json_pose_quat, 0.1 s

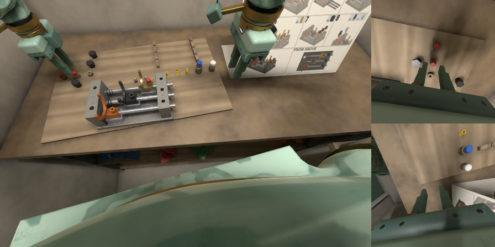R 415 -223 968, 0 1 -100, 99 -11 0, 30. L 634 289 899, 0 0 -100, 99 -11 0, 29. Base. Camera 166 -15 1251, 39 -10 -91, -25 -97 0
{"right": {"position": [0.415, -0.223, 0.968], "rotation": [0.001, -0.745, -0.667, -0.003], "gripper": 0.030}, "left": {"position": [0.634, 0.289, 0.899], "rotation": [0.001, 0.744, 0.668, -0.001], "gripper": 0.029}, "base": [0.000, 0.000, 0.000]}

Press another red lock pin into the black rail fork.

{"right": {"position": [0.415, -0.223, 0.967], "rotation": [0.001, -0.745, -0.667, -0.004]}, "left": {"position": [0.634, 0.289, 0.896]}}
